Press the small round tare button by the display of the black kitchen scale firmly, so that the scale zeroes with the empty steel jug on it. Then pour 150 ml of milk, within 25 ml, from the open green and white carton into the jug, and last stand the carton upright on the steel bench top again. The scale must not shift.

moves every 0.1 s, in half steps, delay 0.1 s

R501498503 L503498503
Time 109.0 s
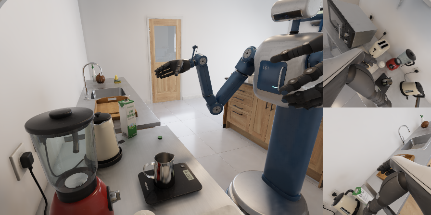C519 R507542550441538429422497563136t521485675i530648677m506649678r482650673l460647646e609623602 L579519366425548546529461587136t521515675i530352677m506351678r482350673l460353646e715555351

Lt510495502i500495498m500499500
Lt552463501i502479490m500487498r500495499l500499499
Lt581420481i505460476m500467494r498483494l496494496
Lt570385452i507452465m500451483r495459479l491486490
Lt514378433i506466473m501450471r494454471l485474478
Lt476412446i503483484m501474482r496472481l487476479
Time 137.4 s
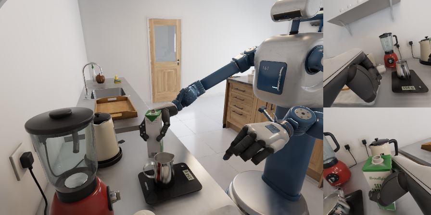C519 R486598432477568430404497529040t525534675i529589676m506601679r482603673l461601655e564578573 L556592380433574501562555557000t530437614i525433677m509438605r486443594l468445585e721576359

R503494503
R503498503502500501500
R503502505
R505504506501500503500
R505502506
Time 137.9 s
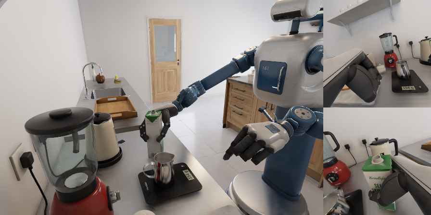C519 R486600432476568430404496529040t525534675i529589676m506601679r482603673l461601655e564578573 L556592380433574501562555557000t530437614i525433677m509438605r486443594l468445585e721576359

R505502504
R503500503
R503502503
R503502505
R503494505
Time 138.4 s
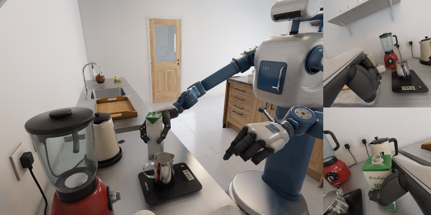C519 R487601432476567430404495529039t526534675i529589676m506601679r482603673l461601655e565579573 L556592380433574501562555557000t530437614i525433677m509438605r486443594l468445585e721576359

hold
hold
R501492503
hold
hold
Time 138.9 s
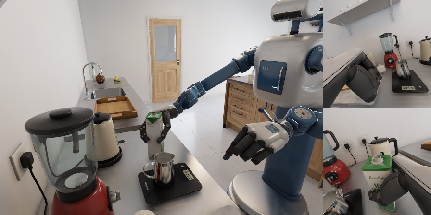C519 R487601433476568430404495529039t526534675i529589676m506601679r482603672l461600655e565580573 L556592380433574501562555557000t530437614i525433677m509438605r486443594l468445585e721576359

R501496503499500502500t501532491i500490497m500487496
Rt500515497i500495499m500494498r500498500l500499500
R503496503t500499500i500500501m501500500r500501500l500501500
Ri500501500m500501500
Rt500501500i500501500m500501500r500501500
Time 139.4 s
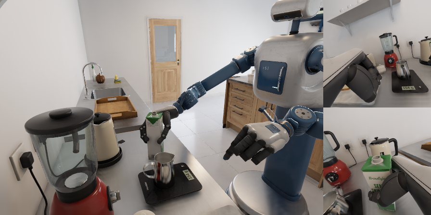C519 R487601432475567430404495529044t526530676i529590677m506601679r482603673l460601655e565580573 L556592380433574501562555557000t530437614i525433677m509438605r486443594l468445585e721576359

Rt500502500m500501500r500501500l500501500
Rt500501500i500502500m500502500r500502500l500503500
Rt500497500i500508501m500506500r500506500l500507500
Rt497491500i500519501m500509499r500509500l501512500
Rt496486500i501525501m500510499r500510500l501513500
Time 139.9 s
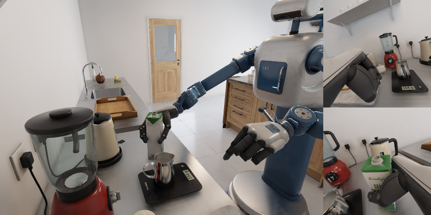C519 R487601432475567430404495529052t526528676i529597677m506606679r482608673l460607655e565580573 L556592380433574501562555557000t530437614i525433677m509438605r486443594l468445585e721576359

Rt496486501i501525500m500510500r501510500l502508500
Rt498488500i501513500m500509500r501511500l501509500
Rt499490500i500507500m500510500r500511500l500510500
Rt500490500i500505501m500510500r500511500
Ri500505500m500508499l500505500
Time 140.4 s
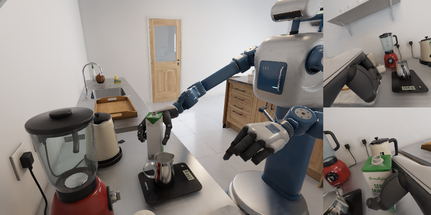C519 R487601432475567430404495529094t521508676i530624678m506622678r482625673l461625655e565580573 L556592380433574501562555557000t530437614i525433677m509438605r486443594l468445585e721576359

Rm500505500r500503500l500503499
Rt500501500l500504499
Rt500501500i500501500l500504499
hold
R505490512
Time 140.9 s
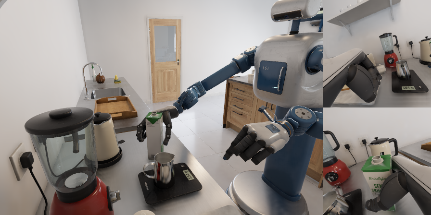C519 R487601432475567430404495529104t522504677i530629678m506629678r482630673l461632653e565580573 L556592380433574501562555557000t530437614i525433677m509438605r486443594l468445585e721576359

R508480521
R512466535
R515456545
R521446555e489484547
R524440564e489480555
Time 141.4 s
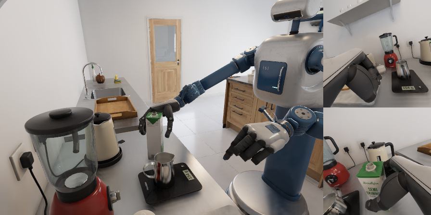C519 R489594440475567430405494529104t522504677i530629678m506629678r482630673l461630654e564579579 L556592380433574501562555557000t530437614i525433677m509438605r486443594l468445585e721576359

R525434567e489476555
R526430565e490476551
R526430556e491474543
R527434546e491474535
R528440538e492476525
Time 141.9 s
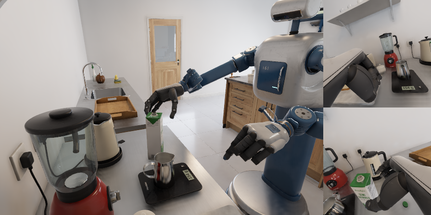C519 R496577456474567430405494529104t522504677i530629678m506629678r482630673l461630654e562574594 L556592380433574501562555557000t530437614i525433677m509438605r486443594l468445585e721576359

R525446533e493480521
R521454527e493480515
R516462524
R512474516
R506488508
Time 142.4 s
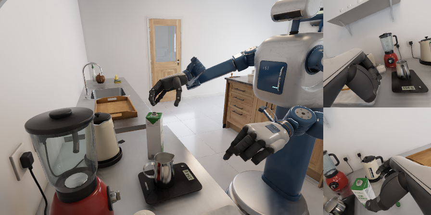C519 R502565464475567430404494529104t522504677i530629678m506629678r482630673l461630654e560569601 L556592380433574501562555557000t530437614i525433677m509438605r486443594l468445585e721576359

hold
hold
hold
hold
hold
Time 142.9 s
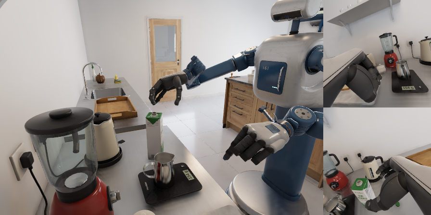C519 R502564464475567430404494529104t522504677i530629678m506629678r482630673l461630654e560568601 L556592380433574501562555557000t530437614i525433677m509438605r486443594l468445585e721576359

hold
hold
hold
hold
hold
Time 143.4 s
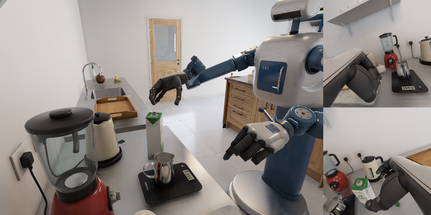C519 R502564464475567430404494529104t522504677i530629678m506629678r482630673l461630654e560568601 L556592380433574501562555557000t530437614i525433677m509438605r486443594l468445585e721576359

hold
hold
hold
hold
hold
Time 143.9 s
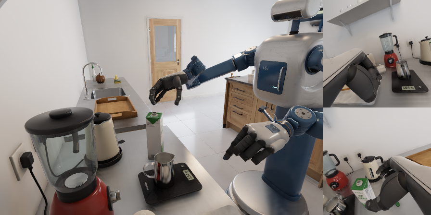C519 R502564464475567430404494529104t522504677i530629678m506629678r482630673l461630654e560568601 L556592380433574501562555557000t530437614i525433677m509438605r486443594l468445585e721576359

done
